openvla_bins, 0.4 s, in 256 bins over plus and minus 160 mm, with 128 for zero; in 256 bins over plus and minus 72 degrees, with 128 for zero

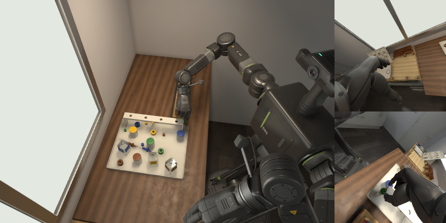R 105 23 1256, 0 61 79, 11 79 -61, 15, tips 15 26 124, 15 68 125, 6 43 74, -10 40 67, -21 39 59. L 105 254 555, 0 62 79, 96 -22 17, 96, tips 15 12 123, 21 -106 124, 4 -106 125, -13 -107 122, -28 -104 102. Base. Camera 1154, 0 -61 -79

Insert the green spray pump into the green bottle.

128 135 137 128 128 128 39 128 128 128 128 128 128 128 128 128 128 128 128 128 128 128 128 128 128 128 128 128 255 128 128 128 128 128 128 128 128 128 128 128 128 128 128 128 128 128 128
